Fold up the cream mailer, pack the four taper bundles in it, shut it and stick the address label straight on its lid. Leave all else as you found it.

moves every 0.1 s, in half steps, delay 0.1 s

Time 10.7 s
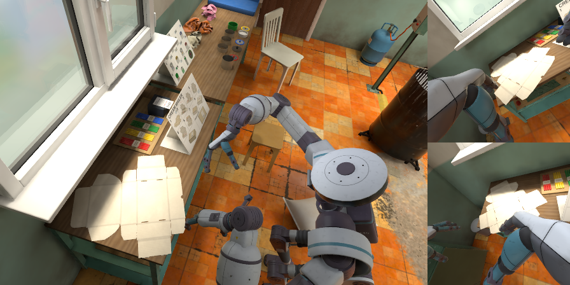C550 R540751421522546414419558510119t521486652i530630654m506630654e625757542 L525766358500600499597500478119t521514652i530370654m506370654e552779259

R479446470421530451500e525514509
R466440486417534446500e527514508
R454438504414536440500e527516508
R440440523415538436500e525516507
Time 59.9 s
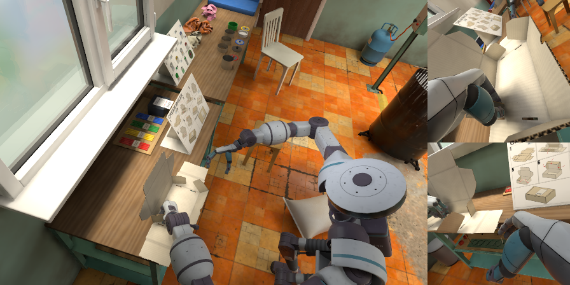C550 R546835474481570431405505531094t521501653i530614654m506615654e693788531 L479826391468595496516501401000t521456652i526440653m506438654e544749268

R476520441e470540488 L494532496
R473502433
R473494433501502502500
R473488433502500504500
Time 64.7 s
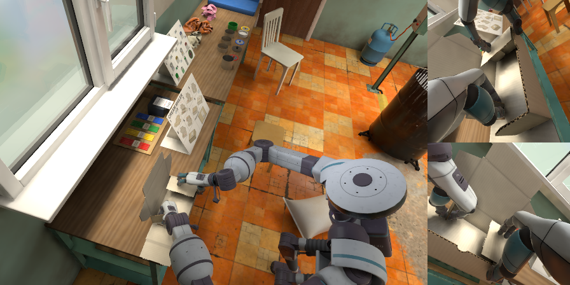C550 R507810428480597514406477525092t522502653i531613655m506615654e612805497 L478826390468595496516501401000t521456652i526440653m506439653e544749268

R495514504486462489500e535488536
R496516506487464486500e531486532
R495520507489470481500t498502500i500501499m501499501
R494522505491476476500i500502499m501498501
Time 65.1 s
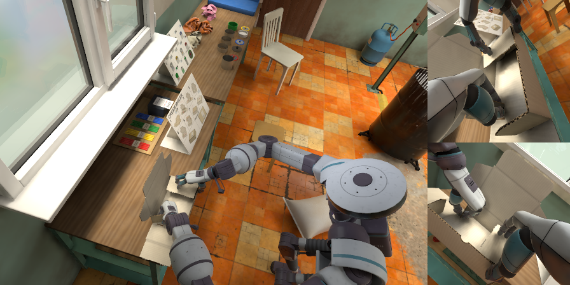C550 R507810428485599503401485503092t524503653i530612655m505616654e616802503 L478826390468595496516501401000t521456652i526440653m506439653e544749268

R504520505493478477500t497501500
R519516507495474480500m500498501
R528510509498472486500t497501500m500497501
R531506510498472487500t498500500
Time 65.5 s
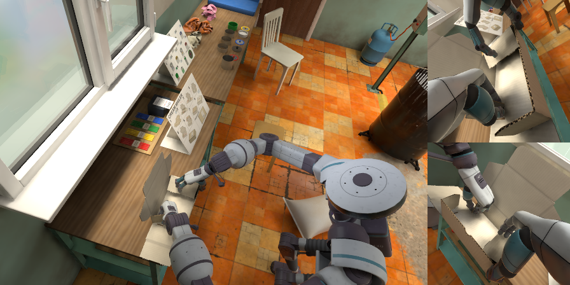C550 R511812428496600500401496486092t521503653i530614655m506617655e618799505 L478826390468595496516501401000t521456652i526440653m506439653e544749268

R520508506500482491500t500498500m500495501
hold
Rm499495500
R499508503498500496500m499495500
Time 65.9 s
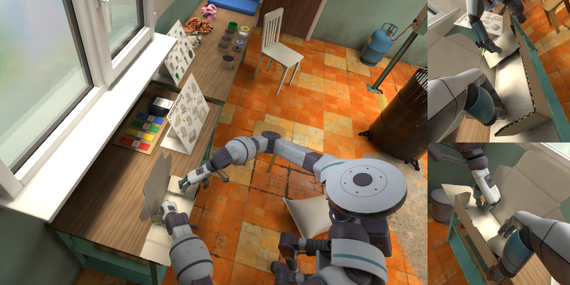C550 R514812429498600501403499478093t521502653i530614655m506616655e619798507 L478826390468595496516501401000t521456652i526440653m506439653e544749268

hold
hold
R500510504500490496500t501501500i499498500m500497500
R503514507500478496500t501504500i499495500m500495500
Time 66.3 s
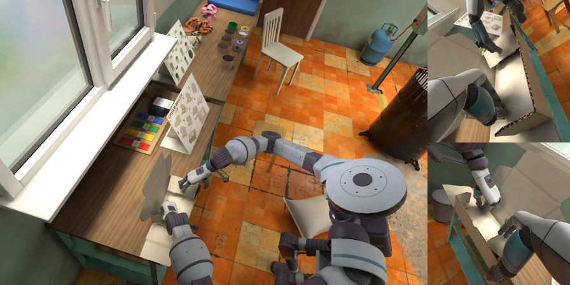C550 R514812429499600500403499475092t521502653i530614655m506615655e620798507 L478826390468595496516501401000t521456652i526440653m506439653e544749268

R504514509500470496500i500495500
R504514509498470496500t500504500i500495500m500495500
R500512513498470496500t500504500i500495500m500495500
R497512517499470498500t500504500i500495500
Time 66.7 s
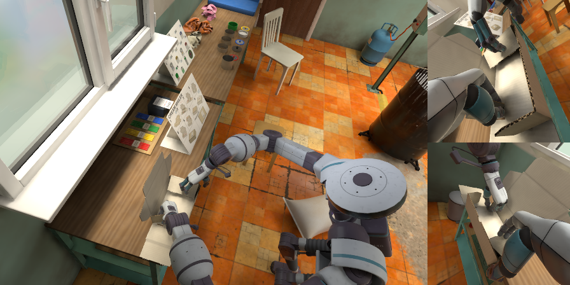C550 R515813430499600500411499455083t522507653i530607655m506612655e622797510 L478826390468595496516501401000t521456652i526440653m506439653e544749268

R495508518499468498500t500504500i500495500m500495500
R493508519500468496500t500504500i500495500
R485508514500468496500t500504500i500495500m499495500
R474508510500468496500t500504500i500495500e477488493
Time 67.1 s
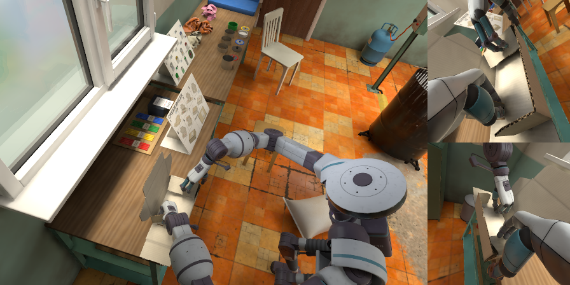C550 R514813433499600500423499436074t522511653i530601655m506609655e622796510 L478826390468595496516501401000t521456652i526440653m506439653e544749268

R469508508499468498500t500504500i500495500m499501500e472488489
R469508508499470498500t500504500i500495500m500503500
R466508507501470497500t500504500i500495500
R461508507501468497500t500504500i500495500
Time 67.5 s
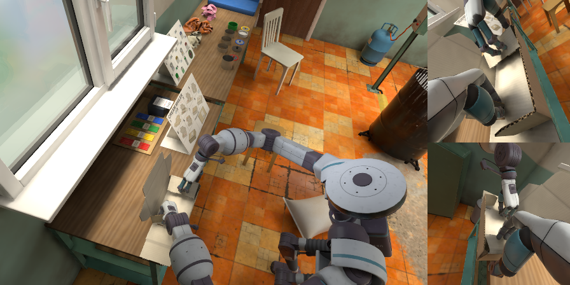C550 R508814434499600500439500420067t522516653i530595655m506610655e616794507 L478826390468595496516501401000t521456652i526440653m506439653e544749268

R459510506499468498500t500504500i500501500
R461512507499470498500t500504500i500502500
R474508506502482499500t500503500
R487506502502494499500t500503500
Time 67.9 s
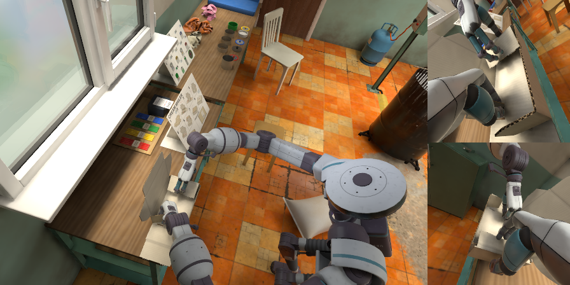C550 R502815435500600500456500410062t522520653i530596655m506610655e608792501 L478826390468595496516501401000t521456652i526440653m506439653e544749268

Rt500503500
Rt500503500
Rt500503500
hold
Rt499502500
R491510504500498500500t499503500
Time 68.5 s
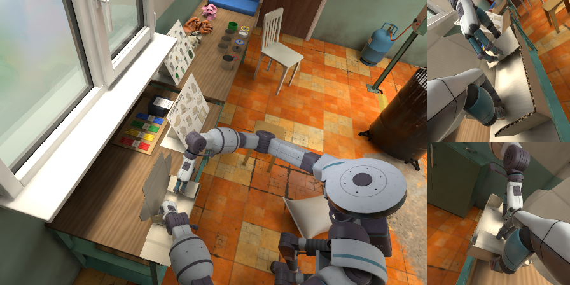C550 R502814435500600500456500410058t522525653i530596655m506610655e608792501 L478826390468595496516501401000t521456652i526440653m506439653e544749268

R481520507500494500500
R474528510500490500500t500503500
R471530509501488497500
R475528512502490499500t500503500
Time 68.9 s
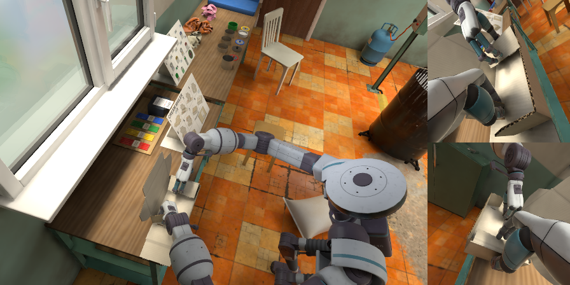C550 R498817436500600500461499408056t521528653i530596655m506610655e605792499 L478826390468595496516501401000t521456652i526440653m506439653e544749268

R481522511
R490520511t500503500
R492518511
R494516512t500502500
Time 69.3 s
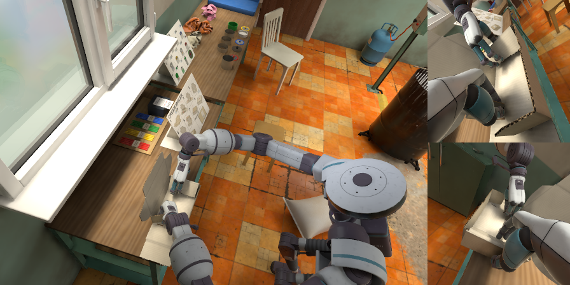C550 R496821438500600500464500407053t521531653i530597655m506610655e604793497 L478826390468595496516501401000t521456652i526440653m506439653e544749268

R494512512t500502500
R497510512t500502500i500499500
R499508512t500502500i500499500
R499506512t500502500i499500500
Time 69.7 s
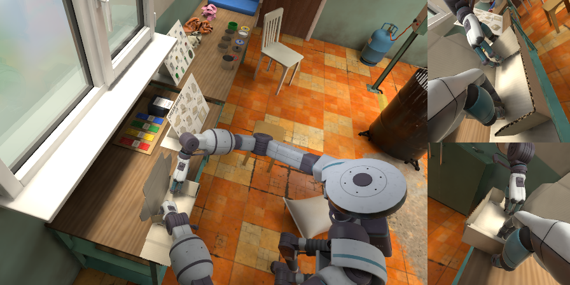C550 R496822440500600500464500407051t522533653i530598655m506610655e605793498 L478826390468595496516501401000t521456652i526440653m506439653e544749268

Rt500502500
Rt500502500i499500500
R497504504t500502500
Ri499500500
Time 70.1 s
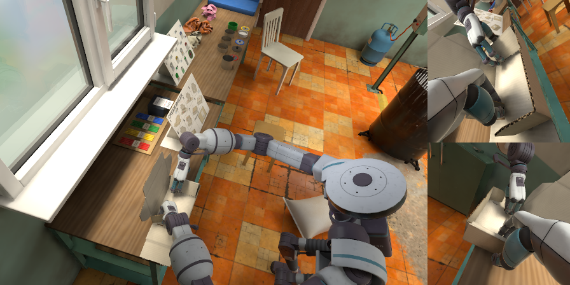C550 R496822441500600500464500407051t522535653i530601655m506610655e605793498 L478826390468595496516501401000t521456652i526440653m506439653e544749268

R495504504t499501500
R495504504t499501500i500500499
R495502504i500500499
R497502504t500501500i500499500
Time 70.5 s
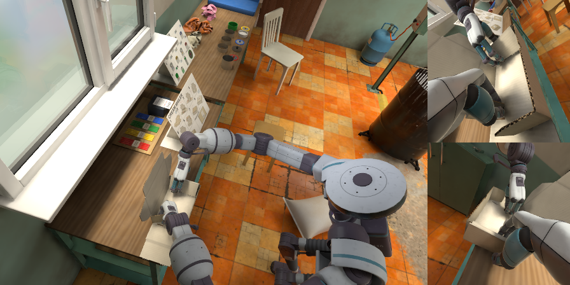C550 R496822441500600500464500407051t521537653i530604654m506610655e605793498 L478826390468595496516501401000t521456652i526440653m506439653e544749268

Rt500501500i500499501
hold
Rt500498500i500499500
Rt500502499i500496500m500498500
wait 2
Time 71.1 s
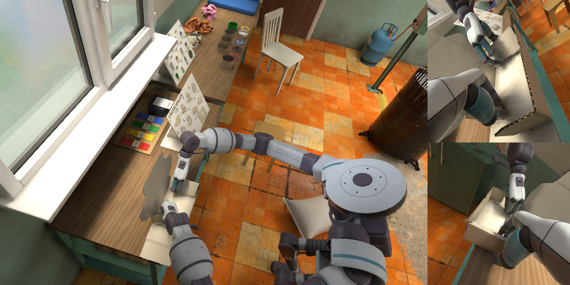C550 R496821441499600500464500407049t521538653i530605655m506609655e605793498 L478826390468595496516501401000t521456652i526440653m506439653e544749268

R497504504
R498504505
R497504508
R497504508499500498500
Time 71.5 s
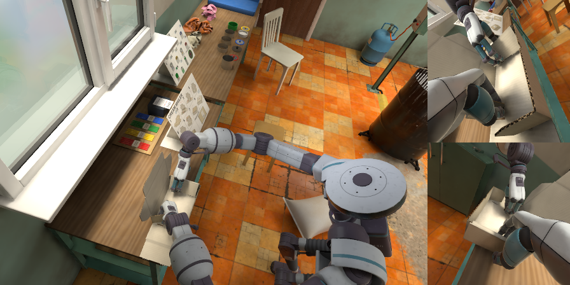C550 R496821442500600500464500407048t521539652i530605655m506609655e605793499 L478826390468595496516501401000t521456652i526440653m506439653e544749268

hold
R497502504
hold
hold
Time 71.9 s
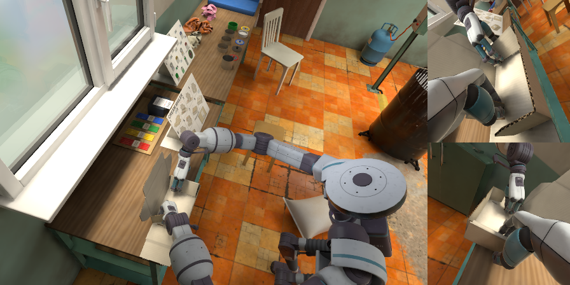C550 R497821442500600500464500407048t521539652i530605655m506609655e605793499 L478826390468595496516501401000t521456652i526440653m506439653e544749268

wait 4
R497504504
R498504505
R499502507
R499502507
hold
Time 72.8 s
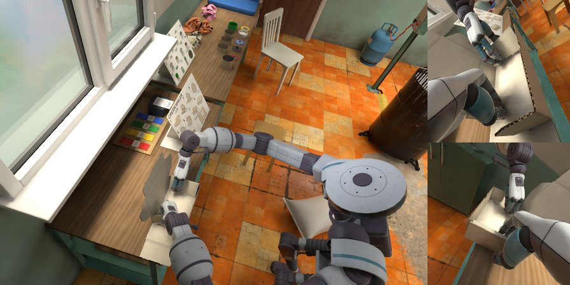C550 R497821443500600500464500407048t521539652i530605655m506609655e606793499 L478826390468595496516501401000t521456652i526440653m506439653e544749268

hold
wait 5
R498502505
R497502508
R498502510
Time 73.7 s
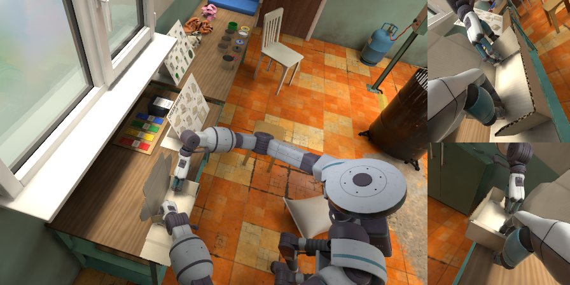C550 R497821443500600500464500407048t521539652i530606655m506609655e606793499 L478826390468595496516501401000t521456652i526440653m506439653e544749268

hold
R499502507i499496500
hold
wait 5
R496504506
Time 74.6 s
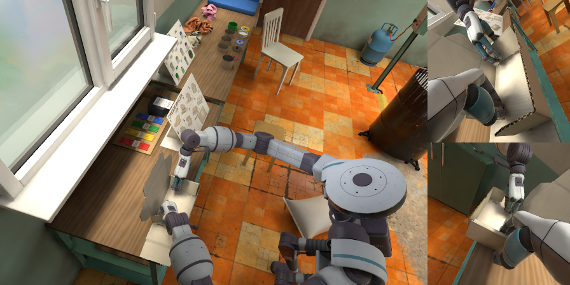C550 R497821444500600500464500407048t521539652i530606655m506609655e606793500 L478826390468595496516501401000t521456652i526440653m506439653e544749268

R497502508
R498502510
R500502509
R499502507
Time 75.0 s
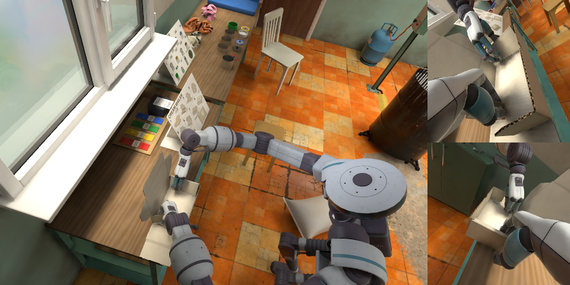C550 R497821445500600500464500407049t521539652i530606655m506610655e606793500 L478826390468595496516501401000t521456652i526440653m506439653e544749268

hold
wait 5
R497502508
R498502510
R498502510
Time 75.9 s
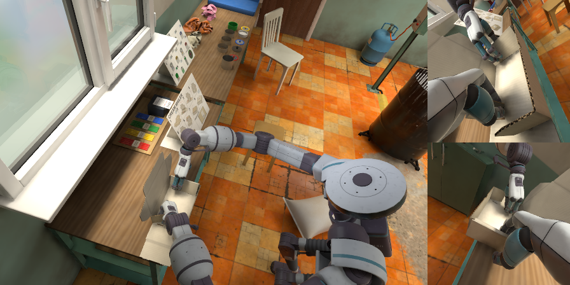C550 R497820445500600500464500407049t521539652i530607655m506610655e606792500 L478826390468595496516501401000t521456652i526440653m506439653e544749268

R498500510i500494500
Rt500502500i500493500m500497500
Rt501503499
Rt501503499i500492500
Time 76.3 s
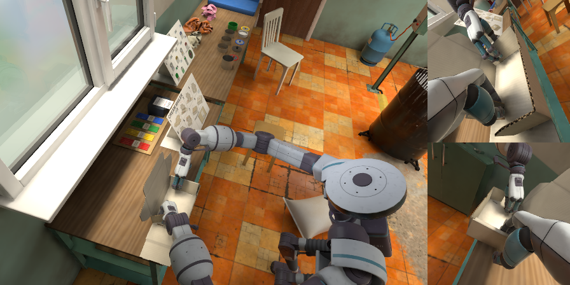C550 R497820446500600500464500407047t522542652i530607655m506610655e607792500 L478826390468595496516501401000t521456652i526440653m506439653e544749268

Rt500503499i500491500
Rt500503499m500496499
Rt500503499i500490499
R499502507t500503499
Rt500503499i499490500m500496500
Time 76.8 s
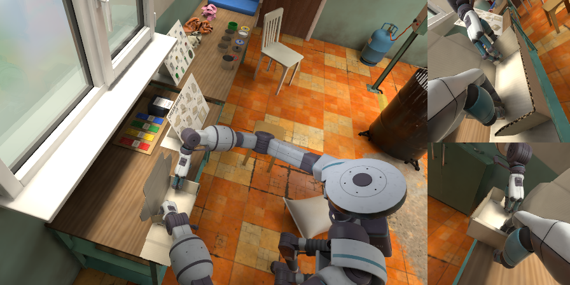C550 R497820445500600500464500407042t522545651i530605654m506609654e607792500 L478826390468595496516501401000t521456652i526440653m506439653e544749268

Rt500504499i499490500m500496500
Ri500489500
Rt501504499i500488499m500495499
Rt501504499i500487499
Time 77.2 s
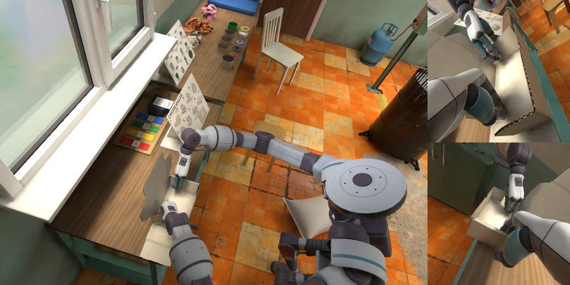C550 R498820445500600500464500407037t522549650i530604655m506608654e607792500 L478826390468595496516501401000t521456652i526440653m506439653e544749268

R498502510t500504499i500487499m500494500
R499500512t500504499i500486499m500494500
R500500513t500504499i499485499m500494500e507492510
R500500513t500505498i499485498m500493499
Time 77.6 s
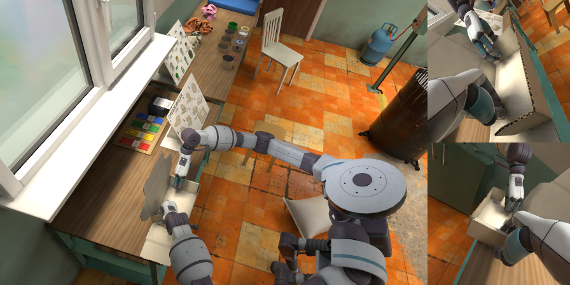C550 R498820446500600500464500407030t523554648i530602655m506606654e607792501 L478826391468595496516501401000t521456652i526439653m506439653e544749268

Rt500505498i499484498m500493499
Rt501504498i500483498m500493499 L497532493496500497500
Rt501504499i500483498m500492499
Rt500504499i500482498 L497532493
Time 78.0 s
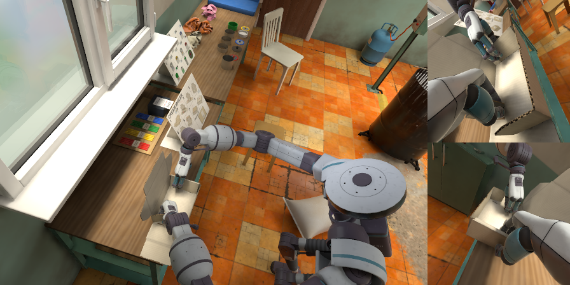C550 R498820446500600500464500407023t524559646i530601655m506604654e607791501 L478826391469595497516502401000t521456652i526439653m506439654e544749268

Rt500504499i500482498m500492499
Rt500504499i500481498m500491499
Rt501504498i499480497m500491498
Rt501505498i499480497m500491498
